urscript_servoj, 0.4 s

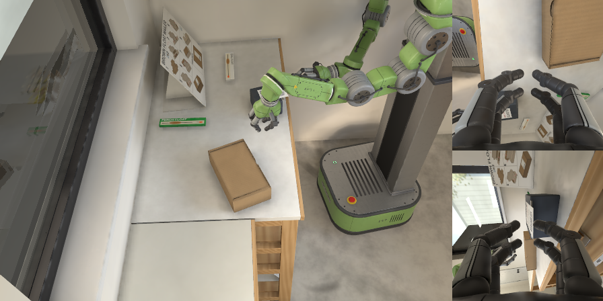R joints -50 -46 15 114 81 53 76, 411 -86 93, 99 6 -14, -14 -1 -99, 21, tips 18 -19 146, 18 17 146, -18 18 145, -18 -18 145. L joints 1 12 59 45 65 -137 -122, 611 155 150, 14 -20 -97, 99 5 13, 13, tips 18 15 146, 18 -14 147, -18 -14 147, -18 14 147. Torso joints 711. Base. Camera 844 1216 1302, -5 -64 -76, -98 18 -8
servoj([-0.8660, -0.7979, 0.2683, 1.9962, 1.4201, 0.9275, 1.3332]) # right
rq_move(213) # right
set_thumb([0.018, -0.019, 0.146]) # right
set_index([0.018, 0.017, 0.146]) # right
set_middle([-0.018, 0.018, 0.145]) # right
set_ring([-0.018, -0.018, 0.145]) # right
servoj([0.0179, 0.2032, 1.0378, 0.7858, 1.1258, -2.3998, -2.1355]) # left
rq_move(229) # left
set_thumb([0.018, 0.015, 0.146]) # left
set_index([0.018, -0.014, 0.147]) # left
set_middle([-0.018, -0.014, 0.147]) # left
set_ring([-0.018, 0.014, 0.147]) # left
set_torso([0.711])
set_base([0.000, 0.000, 0.0000])

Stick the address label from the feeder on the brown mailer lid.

servoj([-0.7057, -0.6200, 0.1624, 1.8267, 1.1161, 0.7735, 1.6909]) # right
rq_move(202) # right
set_thumb([0.019, -0.021, 0.147]) # right
set_index([0.018, 0.021, 0.147]) # right
set_middle([-0.018, 0.021, 0.147]) # right
set_ring([-0.018, -0.021, 0.147]) # right
set_thumb([0.018, 0.015, 0.147]) # left
